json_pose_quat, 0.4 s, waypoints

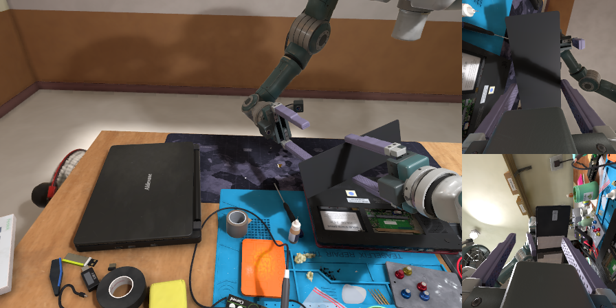R 263 -53 197, 31 94 14, -25 22 -94, 80. L 229 36 191, -35 -88 -33, 9 -38 92, 75. Camera 702 230 524, -53 -62 -58, -77 64 2
{"right": {"position": [0.263, -0.053, 0.197], "rotation": [0.756, -0.623, 0.200, -0.003], "gripper": 0.080}, "left": {"position": [0.229, 0.036, 0.191], "rotation": [0.553, 0.813, -0.061, -0.174], "gripper": 0.075}}

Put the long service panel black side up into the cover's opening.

{"right": {"position": [0.263, -0.052, 0.197]}, "left": {"position": [0.202, 0.062, 0.156], "rotation": [0.374, 0.903, -0.180, -0.116], "gripper": 0.065}}
